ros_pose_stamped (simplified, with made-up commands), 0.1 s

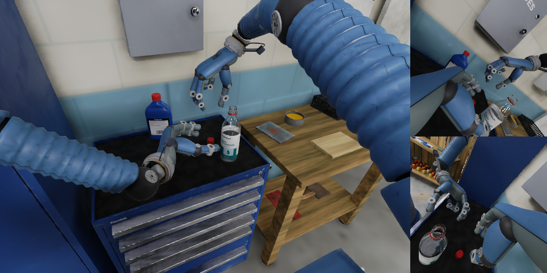R 829 -380 1169, 0 0 -100, 17 99 0, 55, tips 26 34 198, 41 115 200, 11 114 200, -18 65 106. L 677 -277 1112, 17 -94 -30, -99 -17 0, 104, tips 26 -10 198, 42 -139 200, 11 -140 200, -18 -64 106. Camera 105 -39 1563, 75 -32 -58, -39 -92 0
right_pose: {position: {x: 0.8291, y: -0.3799, z: 1.1686}, orientation: {x: 0.085, y: 0.996, z: -0.001, w: 0.002}}
right_gripper: {position: 0.0547}
right_thumb: {thumb_x: 0.0262, thumb_y: 0.0343, thumb_z: 0.1980}
right_index: {index_x: 0.0415, index_y: 0.1153, index_z: 0.2000}
right_middle: {middle_x: 0.0113, middle_y: 0.1144, middle_z: 0.1996}
right_ring: {ring_x: -0.0184, ring_y: 0.0649, ring_z: 0.1063}
left_pose: {position: {x: 0.6769, y: -0.2775, z: 1.1116}, orientation: {x: 0.617, y: -0.519, z: 0.454, w: 0.380}}
left_gripper: {position: 0.1035}
left_thumb: {thumb_x: 0.0261, thumb_y: -0.0099, thumb_z: 0.1978}
left_index: {index_x: 0.0417, index_y: -0.1389, index_z: 0.1996}
left_middle: {middle_x: 0.0115, middle_y: -0.1397, middle_z: 0.1998}
left_ring: {ring_x: -0.0184, ring_y: -0.0645, ring_z: 0.1063}

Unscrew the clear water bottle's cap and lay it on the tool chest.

right_pose: {position: {x: 0.8285, y: -0.3804, z: 1.1847}, orientation: {x: 0.085, y: 0.996, z: 0.000, w: -0.001}}
right_gripper: {position: 0.0544}
right_thumb: {thumb_x: 0.0263, thumb_y: 0.0344, thumb_z: 0.1980}
right_index: {index_x: 0.0417, index_y: 0.1155, index_z: 0.2000}
right_middle: {middle_x: 0.0113, middle_y: 0.1137, middle_z: 0.1997}
right_ring: {ring_x: -0.0184, ring_y: 0.0649, ring_z: 0.1064}
left_pose: {position: {x: 0.6769, y: -0.2774, z: 1.1113}, orientation: {x: 0.617, y: -0.519, z: 0.453, w: 0.379}}
left_gripper: {position: 0.1034}
left_thumb: {thumb_x: 0.0262, thumb_y: -0.0100, thumb_z: 0.1978}
left_middle: {middle_x: 0.0114, middle_y: -0.1396, middle_z: 0.1993}
left_ring: {ring_x: -0.0184, ring_y: -0.0648, ring_z: 0.1058}
